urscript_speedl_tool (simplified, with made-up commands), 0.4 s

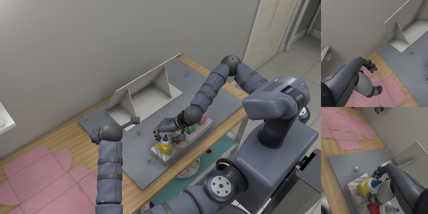R 30 997 707, 1 100 1, -96 1 29, 48, tips 15 15 124, 24 78 125, 6 78 126, -10 41 60, -22 39 55. L -201 871 597, 0 100 1, 59 1 -80, 48, tips 15 -15 125, 24 -78 126, 6 -78 125, -10 -41 66, -21 -39 59. Base. Camera 1985, 0 74 67, 100 -1 0

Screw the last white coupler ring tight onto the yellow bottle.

right: speedl(in_tool([-0.002, -0.002, 0.000, -0.01, 0.00, -1.60]), a=5)
right: rq_move(130)
right: set_thumb([-0.001, 0.003, 0.001])
right: set_index([0.000, 0.000, 0.000])
right: set_middle([0.000, 0.000, 0.000])
right: set_ring([0.000, -0.001, 0.008])
right: set_little([-0.001, 0.000, 0.006])
left: speedl(in_tool([0.000, 0.000, 0.000, 0.00, 0.00, 0.00]), a=5)
left: rq_move(129)
left: set_thumb([0.000, 0.000, 0.000])
left: set_index([0.000, 0.000, 0.000])
left: set_middle([0.000, 0.000, 0.000])
left: set_ring([0.000, 0.000, 0.000])
left: set_little([0.000, 0.000, 0.000])
set_base([0.000, 0.000, 0.000])
